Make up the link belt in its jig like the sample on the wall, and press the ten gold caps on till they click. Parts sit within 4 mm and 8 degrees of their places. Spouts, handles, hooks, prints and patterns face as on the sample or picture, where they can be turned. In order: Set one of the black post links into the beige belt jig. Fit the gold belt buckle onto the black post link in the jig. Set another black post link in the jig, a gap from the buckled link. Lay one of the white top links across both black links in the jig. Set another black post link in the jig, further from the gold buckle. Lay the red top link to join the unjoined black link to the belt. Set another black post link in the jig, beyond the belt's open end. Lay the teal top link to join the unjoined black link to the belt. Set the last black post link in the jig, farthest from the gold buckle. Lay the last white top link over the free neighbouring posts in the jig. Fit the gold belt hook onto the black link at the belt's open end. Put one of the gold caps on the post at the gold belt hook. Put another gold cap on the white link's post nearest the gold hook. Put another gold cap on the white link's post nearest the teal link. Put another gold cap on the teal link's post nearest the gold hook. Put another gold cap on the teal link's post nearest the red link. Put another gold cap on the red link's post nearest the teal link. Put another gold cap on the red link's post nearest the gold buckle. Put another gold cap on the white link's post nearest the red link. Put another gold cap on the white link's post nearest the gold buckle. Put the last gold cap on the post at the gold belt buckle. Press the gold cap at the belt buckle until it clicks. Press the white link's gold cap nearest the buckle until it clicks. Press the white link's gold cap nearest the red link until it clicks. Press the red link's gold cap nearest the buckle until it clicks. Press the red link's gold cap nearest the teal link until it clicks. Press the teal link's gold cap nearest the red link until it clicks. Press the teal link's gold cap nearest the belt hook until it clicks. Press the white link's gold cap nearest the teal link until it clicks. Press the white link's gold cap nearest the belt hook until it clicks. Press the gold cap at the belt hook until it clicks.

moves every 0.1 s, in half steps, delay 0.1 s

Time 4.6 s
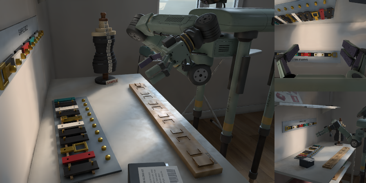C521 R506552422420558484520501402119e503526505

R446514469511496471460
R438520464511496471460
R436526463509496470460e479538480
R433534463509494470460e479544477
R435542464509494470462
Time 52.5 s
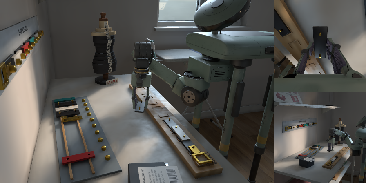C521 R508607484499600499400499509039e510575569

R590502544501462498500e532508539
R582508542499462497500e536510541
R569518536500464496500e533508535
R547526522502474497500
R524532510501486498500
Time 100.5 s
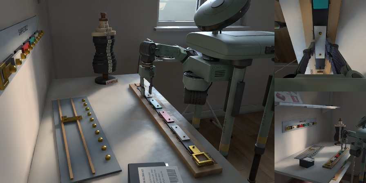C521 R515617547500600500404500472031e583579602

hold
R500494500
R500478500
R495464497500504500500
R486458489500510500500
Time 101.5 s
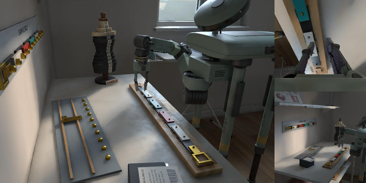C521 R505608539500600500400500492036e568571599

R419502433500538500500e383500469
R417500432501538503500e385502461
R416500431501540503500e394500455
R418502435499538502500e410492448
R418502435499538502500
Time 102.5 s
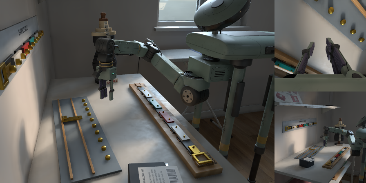C521 R463607504501600500418500557036e517567572

R416500434499538502500
R417504432501538503500
R416510434501538503500
R418516435501538503500
R424522441499538502500
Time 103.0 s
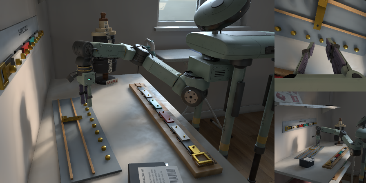C521 R442608486501600500442500582036e502567550

R440526453499534502500
R463526472501524503500
R483518489501512503500
R492508497
R497502501499500502500
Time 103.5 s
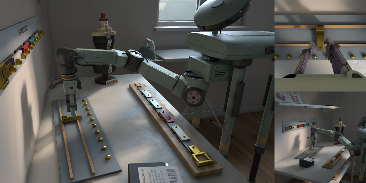C521 R429614476501600501464500593036e495570534

hold
hold
R500516500
R500532500
R499536502
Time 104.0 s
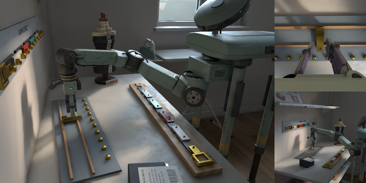C521 R429615476500600500464500593036e495571535

R502526501
R500514500
R500504500
hold
R500500500500500500488
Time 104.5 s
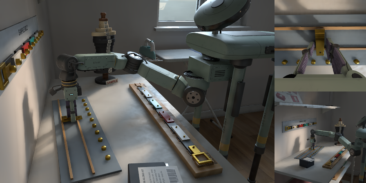C521 R429620476500600500464500593036e495573536

hold
hold
hold
hold
hold
R500480500500500500490
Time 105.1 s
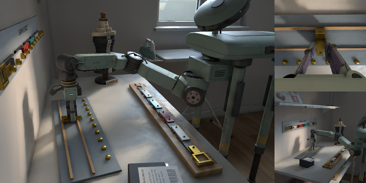C521 R429621476500600500464500593026e495573536

R502458501500502500500
R510444511500508500500
R517446525500516500500
R535460550500526500500
R554476569500536500500e538484583
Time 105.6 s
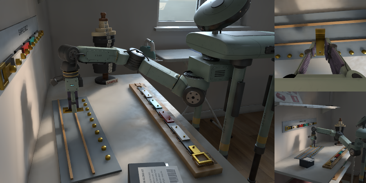C521 R431610479500600500471500596025e497569537

R565490585500540500500e544498603
R565498588499540497500
R568500592499540497500e555504598
R567500589499538497500e555514593
R568500592501540498500e564512590
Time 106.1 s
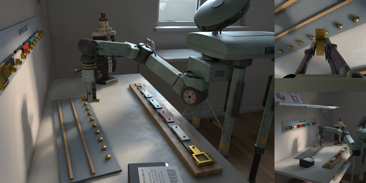C521 R448608501499600500506500600025e509566561

R569500593501540498500e575500580
R569500590499538497500
R568500592499540497500
R568500592499540497500e577522569
R567500589501538498500e576532564
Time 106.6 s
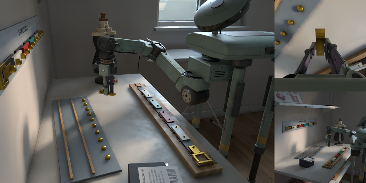C521 R465608525499600500540500592025e529567582

R568502592501540498500
R569500593501540498500
R568500592501540498500
R568502592501540498500e607496529
R568500592498540499500e611496522
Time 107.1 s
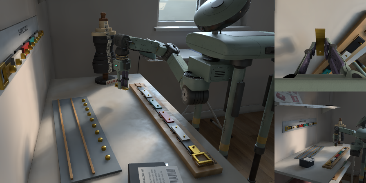C521 R483608548500600500569500572025e552571596

R567498589498538499500
R566500591501538498500
R567502589501538498500
R561504583501540498500
R553510571500536500500e566526504
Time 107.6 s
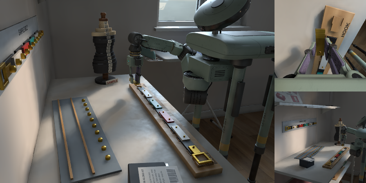C521 R500608572500600500590500544025e579572600

R534514544501526498500e534536510
R517518522501514498500e513534510
R505516508501506498500e503520507
R501512503e501510503
R500506500e499504502
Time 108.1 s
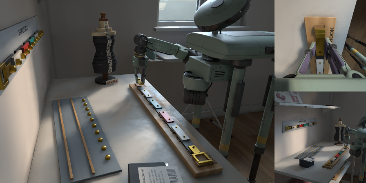C521 R506612580500600500596500528025e589579602

hold
hold
hold
R500504500e498510503
R501508498e496520507
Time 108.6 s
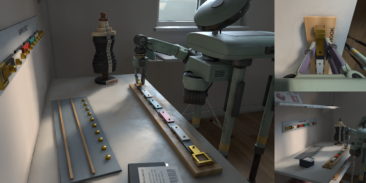C521 R506612580500600500596500528025e589580602

R499510497e496520507
R498510499
R500512500
R500514500
R500514500
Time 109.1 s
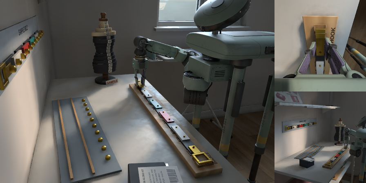C521 R506615580500600500596500528025e588584603

R500512500
R500508500
hold
hold
R500502500500500500510
R500502500500500500508
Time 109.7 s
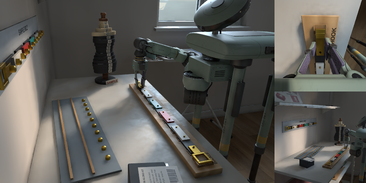C521 R506617580500600500596500528025e588585603

hold
hold
R500492500
R500478500
R495464497e495470492
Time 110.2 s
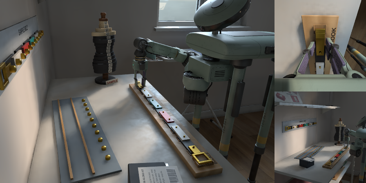C521 R506616580500600500596500528033e588584603

R486458492e492450486
R466462479502500501494e473440483
R441476463
R420488450500500500500e411478496
R412498445e399492496
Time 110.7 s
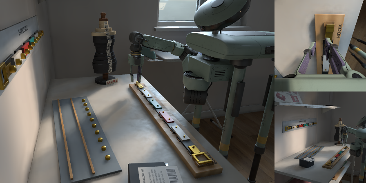C521 R497608574500600501596500528027e582573600

R410500444e399488489
R408500443e400488482
R407500442e395498479
R408500443e399500473
R408500440e402496465
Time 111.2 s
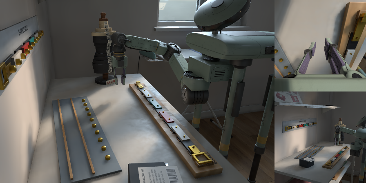C521 R474607560501600500596499528027e555571597

R408500443
R407500442
R408502443
R408504443
R407510445
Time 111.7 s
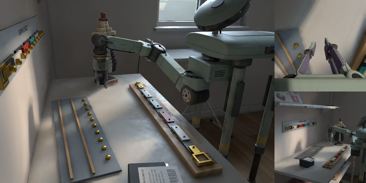C521 R450608544501600500596499528027e530569585

R411520447
R416530450
R434532461
R458530476
R482520491
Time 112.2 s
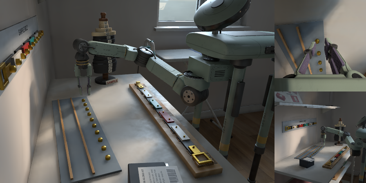C521 R430613532501600500596499528027e511572568

hold
hold
R499500502
hold
R500510500
R501526498
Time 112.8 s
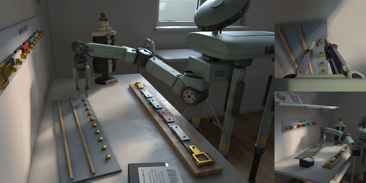C521 R429615531500600500596500528027e509574567

R500534500
R500528500
R500518500
hold
hold
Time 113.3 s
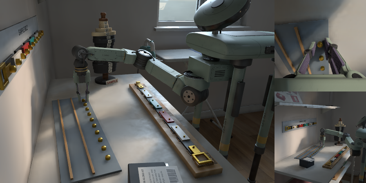C521 R429621531500600500596500528027e509576569

R500500500500500500488
hold
hold
hold
hold
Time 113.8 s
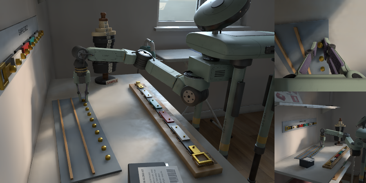C521 R429622531500600500596500528017e509577569

R500500500500500500497
hold
hold
R500478500
R502454501
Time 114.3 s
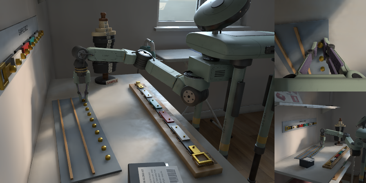C521 R429622531500600500596500528016e509577569

R511436505
R525438513
R550454526
R574472539e561488557
R588490548
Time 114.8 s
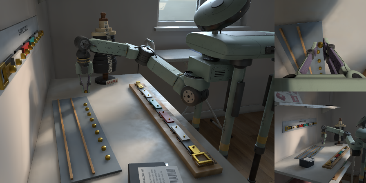C521 R434609533500600500596500528016e513570570

R595498552
R594500549
R596500550
R596500550e584516557
R598500551e585524553
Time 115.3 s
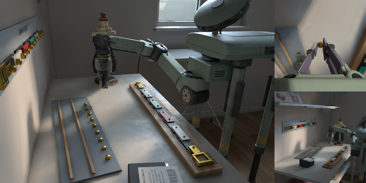C521 R458607546499600501596501528016e535569587

R597502553e589522546
R595502552e594516538
R594502549e593518532
R598500551e600514525
R598500551e608508516
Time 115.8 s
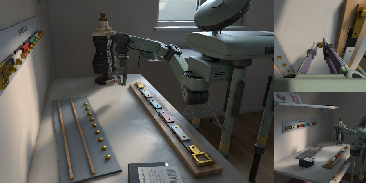C521 R482607559499600501596501528016e559574599

R596502550e616494504
R588506548e612488494
R573508538
R550514526e556520502
R525516513e521530508
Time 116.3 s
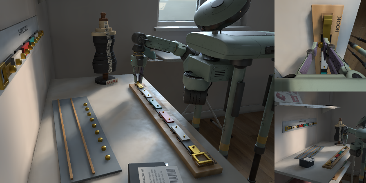C521 R505608572499600500596501528016e586574600

R508516505e502524508
R502512501
hold
R500502500
hold
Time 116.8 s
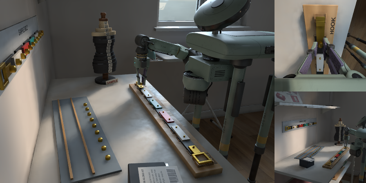C521 R508611573500600500596500528016e589579602

hold
R500504500e495510504
R500508500500502500500e493520507
R498512499
R498512499
R500512500
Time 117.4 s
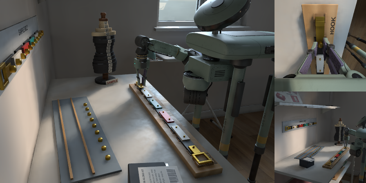C521 R508613573500600500596500527016e588582603

R500510500
hold
hold
R500504500500500500511
hold
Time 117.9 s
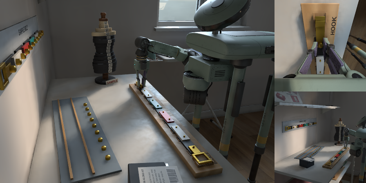C521 R508614573500600500596500527016e588583603

R500502500
hold
hold
hold
R500494500
R500482500
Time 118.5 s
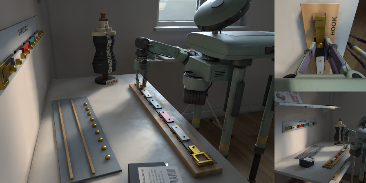C521 R508615573500600500596500527027e588583603

R495472497e494478494
R486468489e492454486
R466474474e473444483
R444482458e437462491
R423492445e408480497
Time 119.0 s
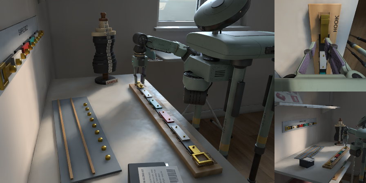C521 R504608570500600500596500527027e586575601

R414498437e395486494
R414500434e393490487
R412500433e390496483
R410500432e389502478
R413500436e399496470
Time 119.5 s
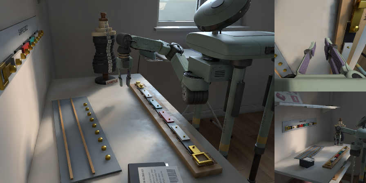C521 R481608553501600500596499527027e559571598

R413500436e401498462
R411500435e400504456
R412502433e404504450
R412502433
R413504436
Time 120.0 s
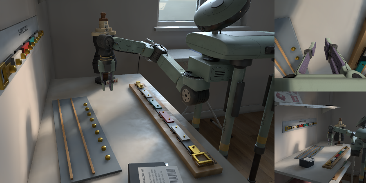C521 R459608536501600500596499527027e532571587

R413510436
R413520439
R419528440
R436530455
R462528474
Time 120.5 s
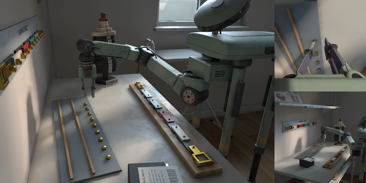C521 R437612520501600500596499527027e512572569

R482522491
hold
hold
R500500500
hold
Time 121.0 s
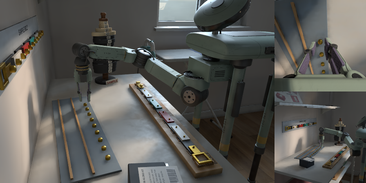C521 R434615517500600500596500527027e508574565

R500508500
R500524500
R500532500500498500500
R500530500
R500518500
